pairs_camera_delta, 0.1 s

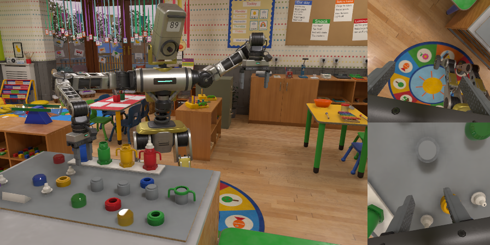R -398 148 1159, 0 96 27, -45 25 -86, 50. L 329 -172 1360, 0 96 27, -98 6 -20, 110. Base. Camera 571, 0 -96 -27

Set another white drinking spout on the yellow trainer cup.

R: position x=-45 y=+20 z=-19 rotation rx=-0.2 ry=+0.0 rz=+0.2 | L: position x=+0 y=+0 z=+0 | base forward=+0 left=+0 turn_left=+0.0
